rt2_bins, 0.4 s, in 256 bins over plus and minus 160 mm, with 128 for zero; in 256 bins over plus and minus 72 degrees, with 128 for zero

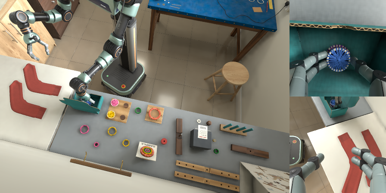R 545 -162 204, 28 50 -82, 95 -5 30, 59, tips 0 -39 146, 12 38 147, -12 38 147. L 610 215 16, 14 6 -99, -38 92 0, 48, tips 0 35 145, 12 -30 146, -12 -30 147. Base. Camera 726 744 1131, -33 -19 -92, -57 82 3

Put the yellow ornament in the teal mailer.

0 128 128 128 128 128 128 134 128 128 128 128 128 128 128 128 128 128 128 128 128 128 128 95 128 139 128 128 115 128 128 115 128 128 128 128
